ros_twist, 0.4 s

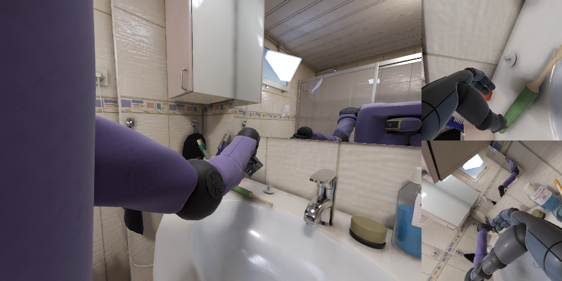R 451 -48 290, -33 93 15, 93 35 -14, 83, tips 17 -11 104, 26 92 107, 7 92 107. L 679 437 91, -6 52 -85, -100 -4 4, 56, tips 17 -4 106, 26 -76 107, 7 -76 107. Head 52 6. Camera 209 73 297, 62 78 -11, 78 -62 0

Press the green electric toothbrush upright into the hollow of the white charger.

right_twist: {linear: {x: 0.000, y: 0.000, z: 0.000}, angular: {x: 0.00, y: 0.00, z: 0.00}}
right_gripper: {position: 0.083}
right_thumb: {thumb_x: 0.000, thumb_y: 0.000, thumb_z: 0.000}
right_index: {index_x: 0.000, index_y: 0.000, index_z: 0.000}
right_middle: {middle_x: 0.000, middle_y: 0.000, middle_z: 0.000}
left_twist: {linear: {x: 0.006, y: 0.001, z: -0.011}, angular: {x: -0.04, y: -0.10, z: 0.04}}
left_gripper: {position: 0.056}
left_thumb: {thumb_x: 0.000, thumb_y: 0.000, thumb_z: 0.000}
left_index: {index_x: 0.000, index_y: 0.000, index_z: 0.000}
left_middle: {middle_x: 0.000, middle_y: 0.000, middle_z: 0.000}
head: {pan: 0.00, tilt: 0.00}
